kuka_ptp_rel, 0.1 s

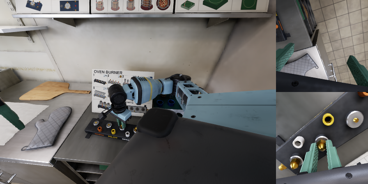R joints 79 64 -69 123 78 -93 148, 385 -297 70, -1 1 -100, 100 -2 -1, 18. L joints 142 16 -99 90 -57 91 -108, 431 31 340, 0 0 -100, 0 100 0, 110. Torso joints 472. Base. Head -55 36. Camera 118 -72 538, 46 -66 -59, -82 -57 0

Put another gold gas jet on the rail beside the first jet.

R: PTP_REL {A1 -0.49, A2 0.04, A3 0.51, A4 0.19, A5 -0.26, A6 -0.03, A7 6.02}
R: GRIP(33.1)
L: PTP_REL {A1 0.00, A2 0.03, A3 0.00, A4 0.06, A5 0.00, A6 -0.02, A7 0.03}
